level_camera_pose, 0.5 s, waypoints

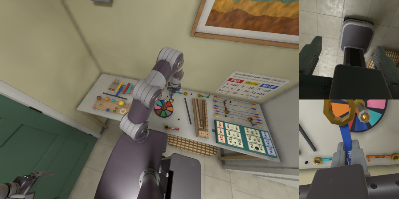R 185 694 490, 0 100 0, -99 0 13, 13. L -508 610 -99, 0 100 0, 26 0 97, 94. Base. Head -75 58. Camera 923, 0 85 53, 100 0 0
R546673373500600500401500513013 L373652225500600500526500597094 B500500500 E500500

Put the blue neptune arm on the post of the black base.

R538683382500600500401500514000 L373653225
